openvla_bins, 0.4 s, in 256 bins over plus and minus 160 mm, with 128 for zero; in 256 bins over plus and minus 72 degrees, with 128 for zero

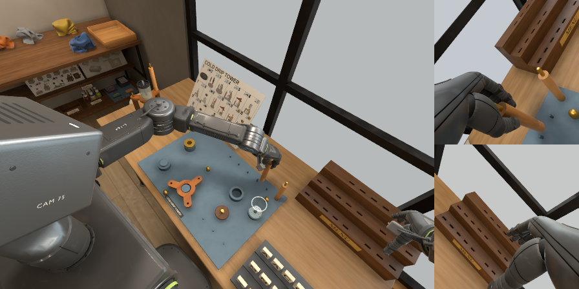R 412 209 470, -3 62 78, 66 -58 49, 81, tips 13 -10 103, 18 89 104, 3 90 105, -11 90 102, -24 88 86. L 195 82 765, -3 62 79, -96 21 -21, 13, tips 13 -26 105, 20 -51 106, 5 -51 106, -8 -34 50, -18 -33 45. Base. Camera 820, 3 -62 -78

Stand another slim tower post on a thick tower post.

128 128 128 128 128 128 255 128 128 128 128 128 128 128 128 128 128 128 128 128 128 128 72 80 130 128 124 124 0 128 128 128 128 128 128 128 128 128 128 127 127 128 127 127 128 128 128
